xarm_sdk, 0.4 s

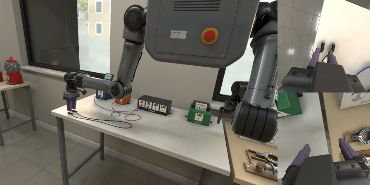R 245 -236 915, 21 0 -98, 0 -100 0, 94. L 57 700 844, -1 8 -100, 100 9 0, 28. Base. Camera -631 -61 1284, 88 37 -30, 40 -91 7
right.set_servo_cartesian([245.4, -236.4, 914.9, -179.9, -12.0, 0.0])
right.set_gripper_position(850)
left.set_servo_cartesian([56.8, 699.8, 844.2, 179.9, -4.6, 95.3])
left.set_gripper_position(252)
base.move(0.0, 0.0, 0.0)

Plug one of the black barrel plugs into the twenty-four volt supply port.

right.set_servo_cartesian([245.5, -236.5, 915.0, -180.0, -12.0, 0.0])
left.set_servo_cartesian([53.0, 703.9, 844.3, 180.3, -5.0, 96.2])
